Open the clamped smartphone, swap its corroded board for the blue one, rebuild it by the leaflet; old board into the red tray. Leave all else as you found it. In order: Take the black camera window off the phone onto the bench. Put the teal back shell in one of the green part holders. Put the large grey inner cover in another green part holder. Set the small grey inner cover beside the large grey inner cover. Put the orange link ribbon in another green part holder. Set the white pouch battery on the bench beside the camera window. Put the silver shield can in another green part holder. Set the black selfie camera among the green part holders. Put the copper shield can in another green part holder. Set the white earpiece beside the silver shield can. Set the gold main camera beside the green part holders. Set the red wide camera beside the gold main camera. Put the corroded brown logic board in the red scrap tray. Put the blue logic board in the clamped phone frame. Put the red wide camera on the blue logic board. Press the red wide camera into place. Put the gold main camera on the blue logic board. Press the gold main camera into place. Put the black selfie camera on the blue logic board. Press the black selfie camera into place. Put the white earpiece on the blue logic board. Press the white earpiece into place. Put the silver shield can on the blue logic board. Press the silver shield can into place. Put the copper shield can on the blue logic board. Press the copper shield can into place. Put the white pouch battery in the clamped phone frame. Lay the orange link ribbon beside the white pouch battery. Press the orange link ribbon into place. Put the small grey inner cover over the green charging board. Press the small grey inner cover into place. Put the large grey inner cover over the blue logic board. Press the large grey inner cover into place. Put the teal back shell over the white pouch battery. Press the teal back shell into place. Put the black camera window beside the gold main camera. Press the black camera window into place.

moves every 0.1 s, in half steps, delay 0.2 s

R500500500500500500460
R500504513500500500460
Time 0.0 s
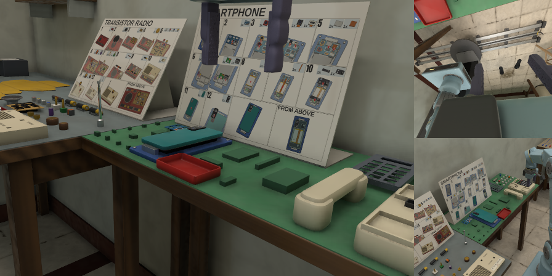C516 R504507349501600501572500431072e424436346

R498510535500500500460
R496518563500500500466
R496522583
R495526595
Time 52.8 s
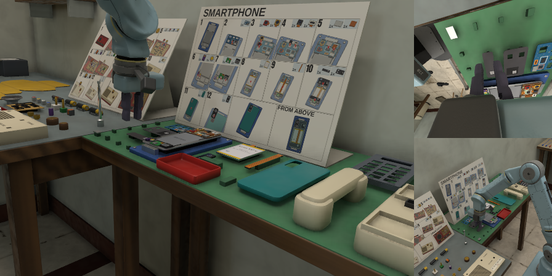C516 R466545435496600504569499572018e437447373

R605498495481500481500
R605498495481500481500
R597502495480498479500
R581506496480498479500
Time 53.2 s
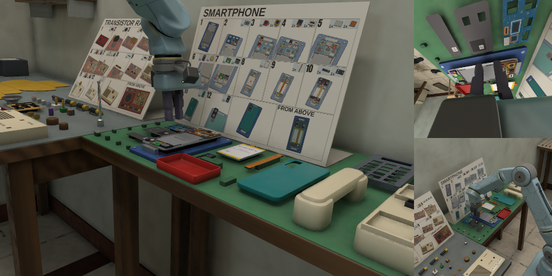C516 R489544435511599490570499572018e443454381

R557514498482500482500
R534520501486500487500
R516514501
hold
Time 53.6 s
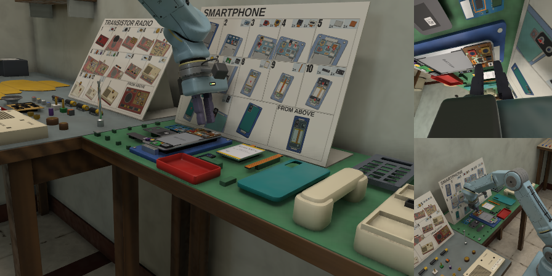C516 R502547434523595478570500572018e445460389

hold
hold
R498506501500498500500
R498512501
R498512501
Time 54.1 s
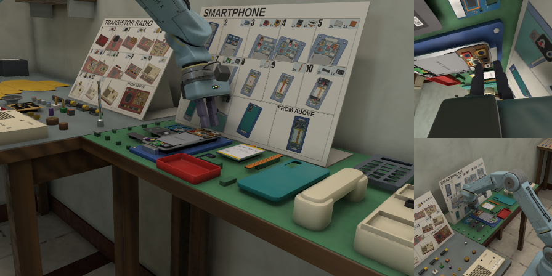C516 R503547434524594477569500572018e446461389

R500508500
R501504502
hold
R501502502500500500482
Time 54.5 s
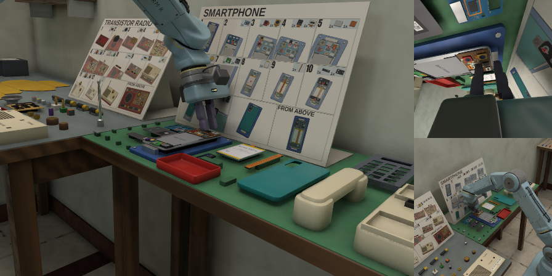C516 R503549434525594478569499573018e446461389

hold
hold
hold
hold
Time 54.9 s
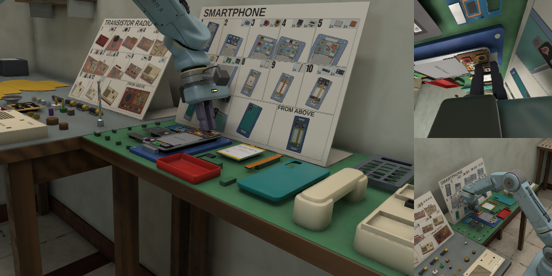C516 R503549435525594478569499573009e446461389

hold
hold
R500502500498500501500
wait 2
R500498500
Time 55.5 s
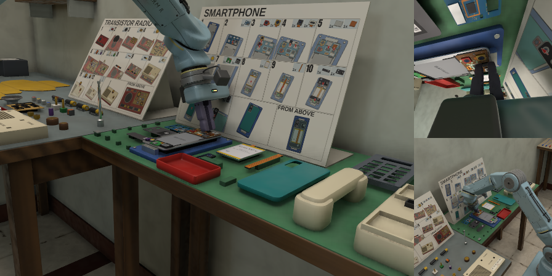C516 R503549435525594478569499573008e446461390

R500494500
R500490500
R498490501
R481486507
R458486515500500500505
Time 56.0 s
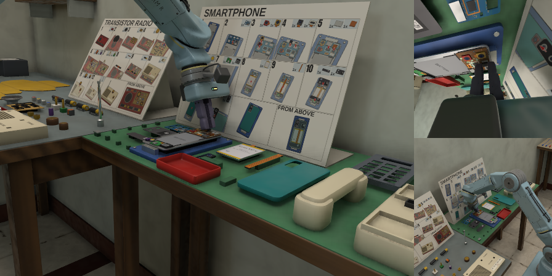C516 R503548435525594477569499573008e446461389

R432490526
R415498532
R405500538
R404500536500502500500
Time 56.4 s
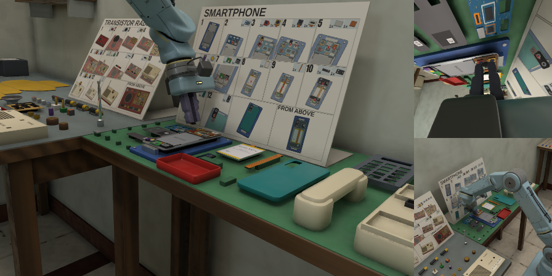C516 R489546440525594478568499573009e439457391

R404498536e464486517
R405500538e466490517
R415506535e468496521
R427514529e475500522
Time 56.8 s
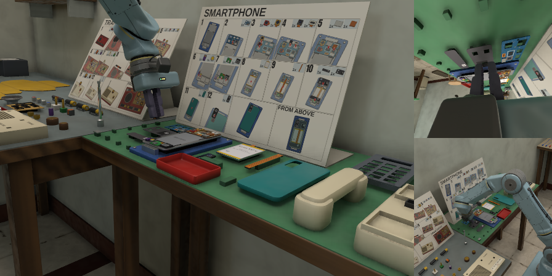C516 R468546447525594477569499572009e430453395

R451522518
R475526508
R493522504
R498516501
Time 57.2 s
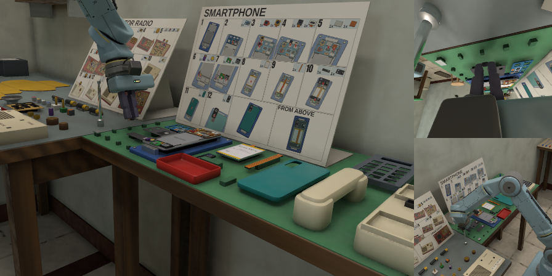C516 R457550452525594477569500572009e427454399

R500512500
R500508500
hold
hold
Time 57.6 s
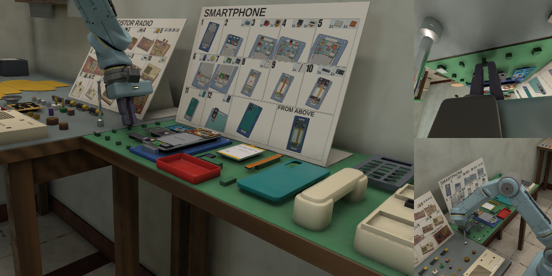C516 R457552452524594477569500572009e427455400

hold
R500500500500500500510
hold
R500500500500500500505
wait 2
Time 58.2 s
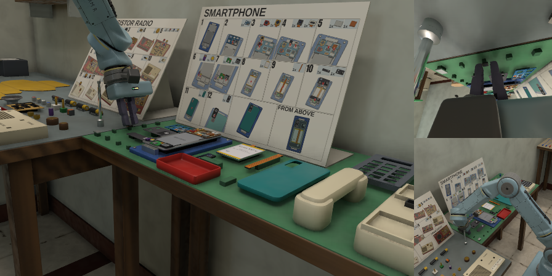C516 R457553452524594477569499572019e427455400

hold
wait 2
R499500498
R499498498
R499492498
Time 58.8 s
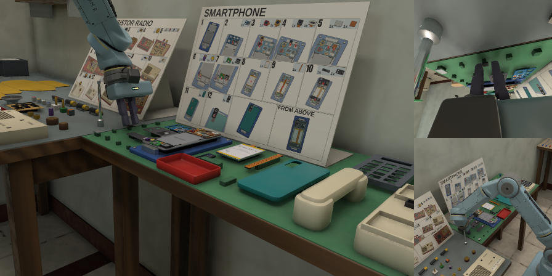C516 R457553452524594477569500572014e427455400

R500486500500502500503
R502482499502510499500
R505480497504518500500
R514480493507528501500
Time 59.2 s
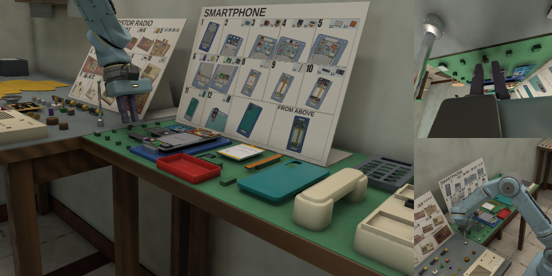C516 R457550451524594477571499570017e426454399

R526482489509534500500
R535486484509536500500
R542490481509536500500
R547494478509536500500
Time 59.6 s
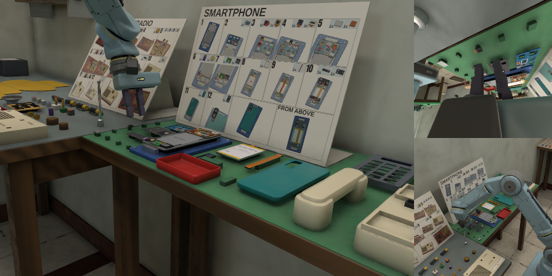C516 R462546449518596478586495551017e428453396

R549498477509536500500
R551500476510536502500
R551498476510536502500
R551498476509536500500
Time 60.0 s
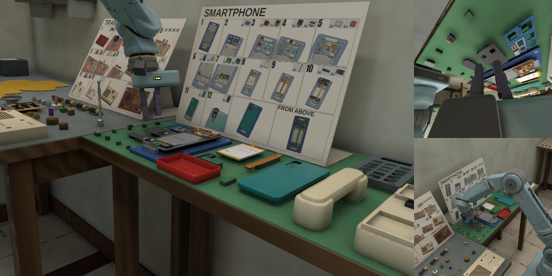C516 R472545445512597480596493526017e433453393

R548498480509536500500
R549498477509536500500
R549498477509536500500
R549500477509536500500
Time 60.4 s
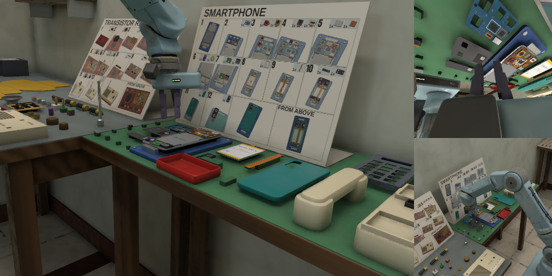C516 R483545440507599485600493498017e438455389

R549500477509536500500
R547500478509536500500
R545500479509536500500
R538502483509536500500
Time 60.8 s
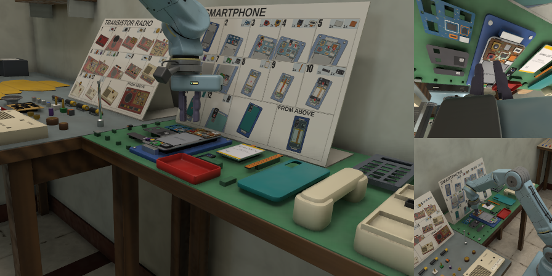C516 R494544435503599490595494470017e443457386

R535504484509536500500
R528508488510536502500
R521512489509536500500
R512512494508530498500
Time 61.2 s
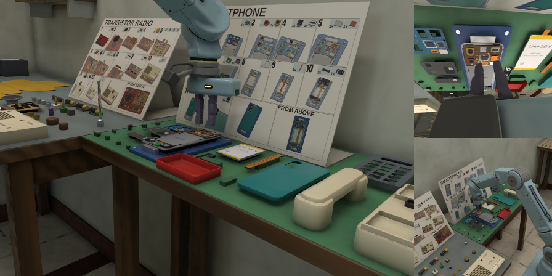C516 R502546432500600496584498446017e447458384

R505510497506522499500
R504506498503512501500
R500502500501504502500
hold
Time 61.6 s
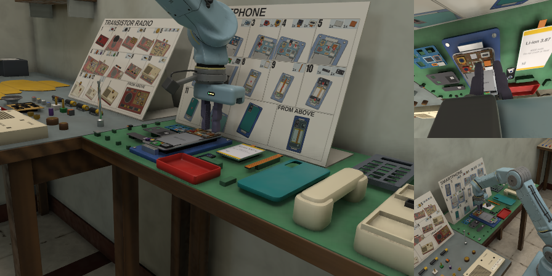C516 R504548430500600501573500432017e448459384

R500500500
hold
R500506500
R500510500500502500500
R500510500
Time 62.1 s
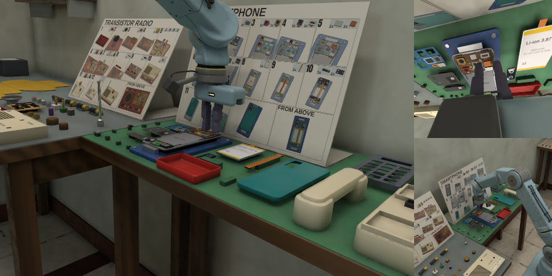C516 R504548431500600501573501432017e448459384

R500508500
R501504497
hold
hold
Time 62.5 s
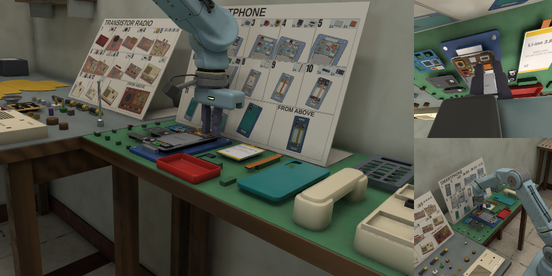C516 R504550431500600501572501431017e448460384

R502500499500500500489
hold
hold
hold
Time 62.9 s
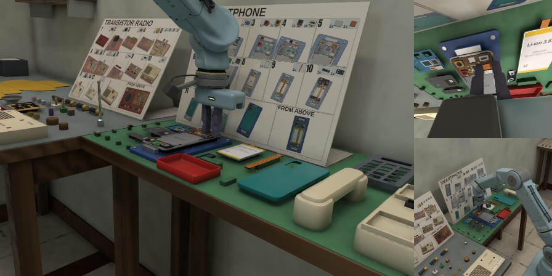C516 R504550430500600501572501431012e448460384

hold
hold
hold
hold
hold
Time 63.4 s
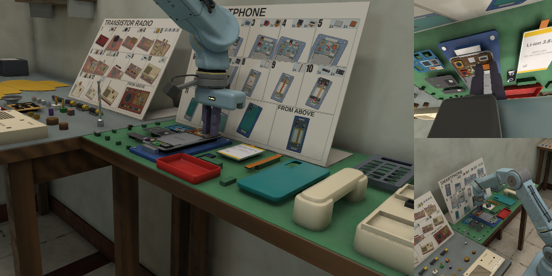C516 R504550430500600501572501431011e448460384

R500498500
R500494500
R500490500
R496488502
R482486500
R462486501500500500504
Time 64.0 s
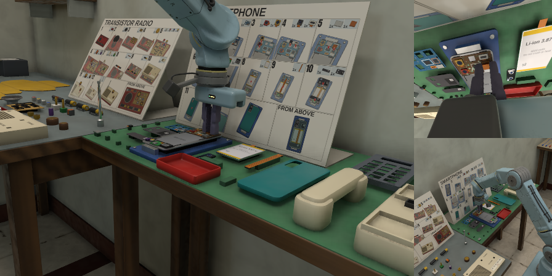C516 R504548430499600501572501431011e448459383

R437490503
R415496505
R405498504
R404498502
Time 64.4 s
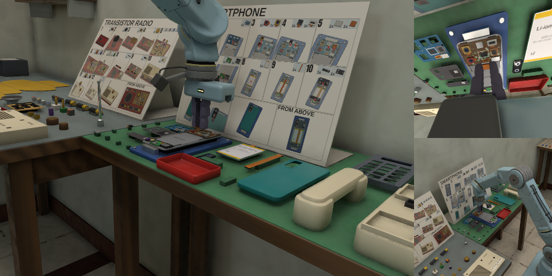C516 R493546431500600501572501431011e440452382

R403498503
R401500504
R405502504
R410504504
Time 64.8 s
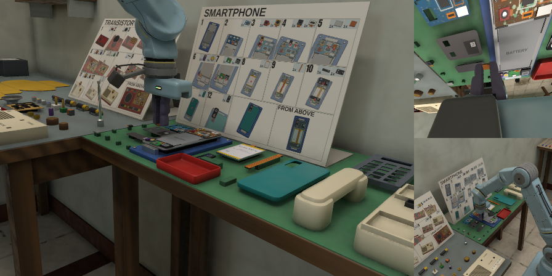C516 R472546431500600501572501431011e428445381

R420510503
R434520503500500500500
R461526502
R480526501
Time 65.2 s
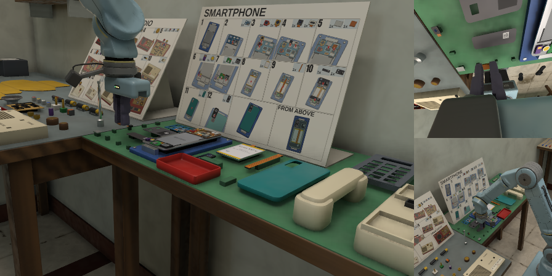C516 R454547432500600501572501431011e420441381

R496516500
hold
R500500500
hold
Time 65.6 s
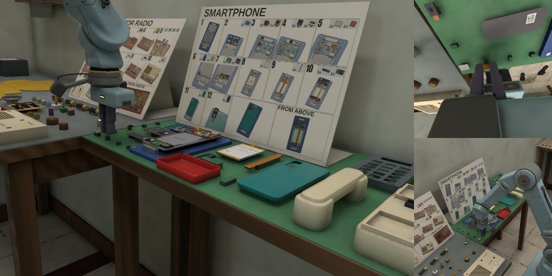C516 R450552432500600501572501431011e420442382

hold
R500504500
R500508500e509504500
R500510500
R500508500
hold
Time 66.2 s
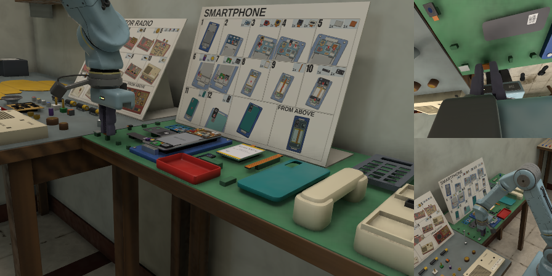C516 R450553432500600501572501431011e421443383

hold
R500500500500500500510
hold
R500500500500500500504
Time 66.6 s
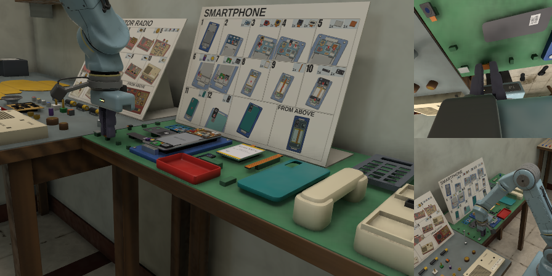C516 R450553432500600501572501431012e421443383

hold
hold
hold
hold
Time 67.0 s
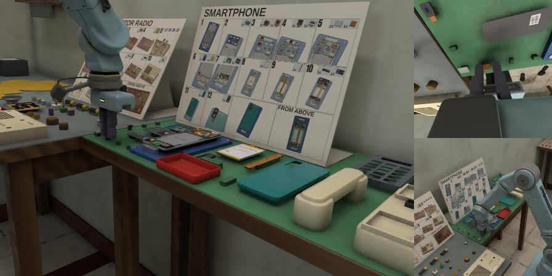C516 R450553432500600501572501431016e421443383

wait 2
R498498501
R498492501
R501484502500500500503
R512474501
R527468500
R555470501
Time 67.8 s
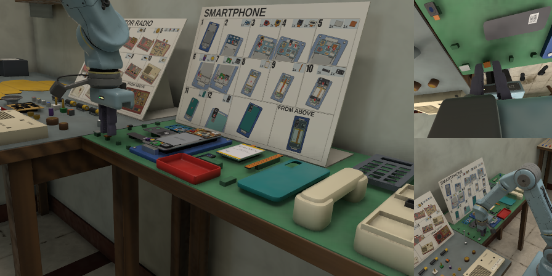C516 R450551432500600501572501431019e420442381

R580480502
R598492502
R602498502
R603498503
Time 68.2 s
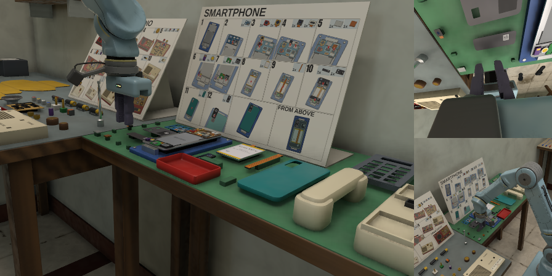C516 R463545432500600501572501431019e426444381

R600498502
R600500502
R598500502
R589502502
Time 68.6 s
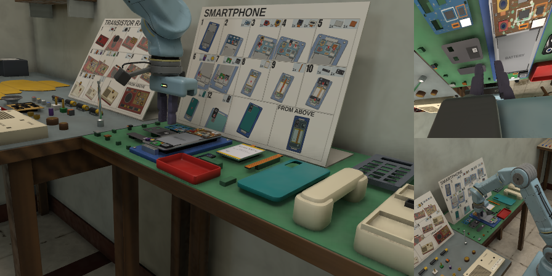C516 R485545433499600501572501431019e439452383

R575508502
R553514502
R531518500
R512512501
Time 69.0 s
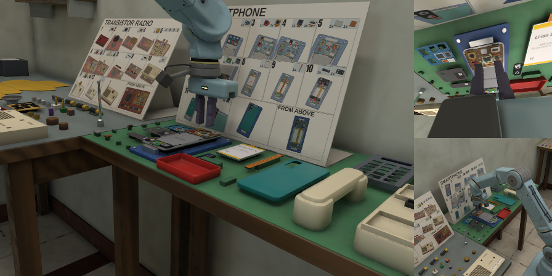C516 R504546434499600501572501431019e448460385

hold
hold
hold
hold
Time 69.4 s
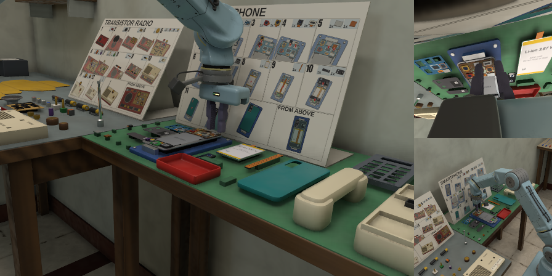C516 R506548434500600501572501431019e450462386

R500504500
R500510500
R500512500
R500508500
hold
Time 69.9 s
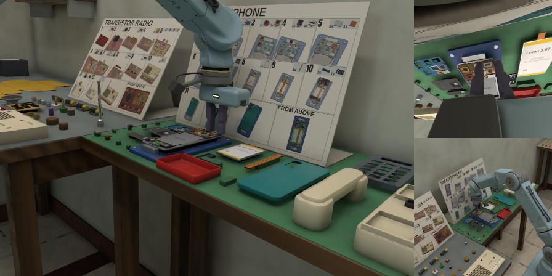C516 R506549434500600501572501431019e450462386

R502502499
R502502499500500500488
hold
hold
hold
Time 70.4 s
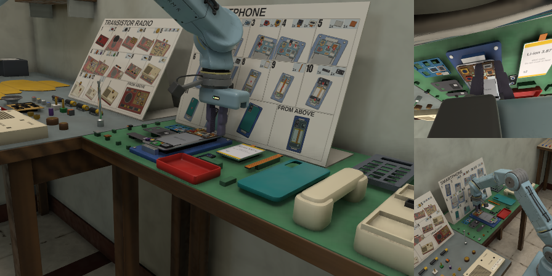C516 R506550434500600501572501431015e450463386

hold
hold
hold
hold
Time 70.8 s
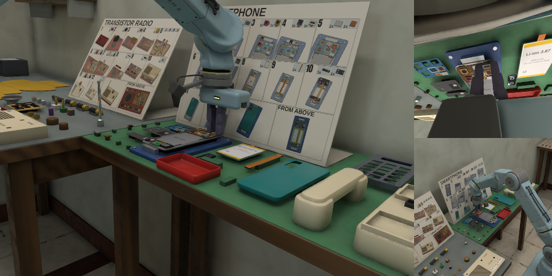C516 R506550434500600501572501431013e450463386

R498498501
R498494501
R498490501
R496486502
R482486505
R460484509500500500504
R434488516
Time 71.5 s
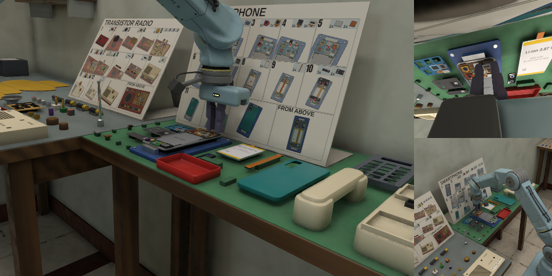C516 R506548434500600501572501431013e449461385

R413494520
R401498522
R402498523
R402500523
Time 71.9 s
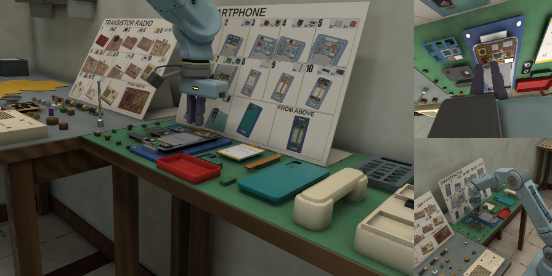C516 R490546437500600501572501431013e438453386

R399500523
R399500523
R404502523
R413508520
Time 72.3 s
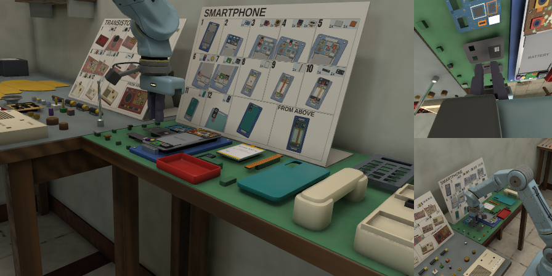C516 R468546442500600501572501431013e427447387

R428516517
R455522512
R477526507
R492524502
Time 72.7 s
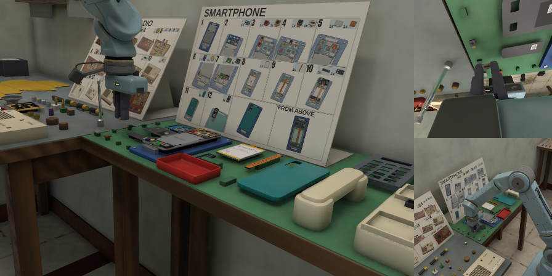C516 R451548446500600501572501431013e421446390

R497518499
R500512500
R500506500
R502502499
